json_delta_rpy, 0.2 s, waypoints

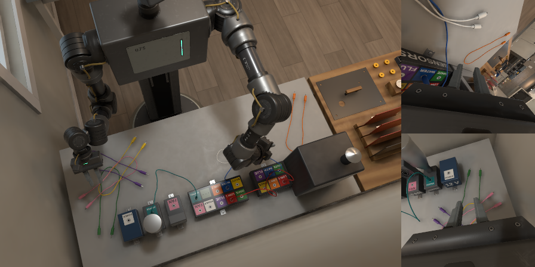R 410 -380 162, 65 0 -76, 0 -100 0, 26. L 489 353 116, -14 68 -72, -49 58 64, 26. Base. Camera 779 -93 1489, -31 12 -94, 32 95 2

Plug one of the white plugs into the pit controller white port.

{"right": {"position": {"x": 0.2, "y": 1.2, "z": 0.3}}, "left": {"position": {"x": -47.7, "y": 12.9, "z": -13.4}, "rotation": {"roll": -0.5, "pitch": -23.2, "yaw": 39.2}, "grip": 0.23}, "base": {"forward": -0.1, "left": 0.0, "turn_left": 0.0}}
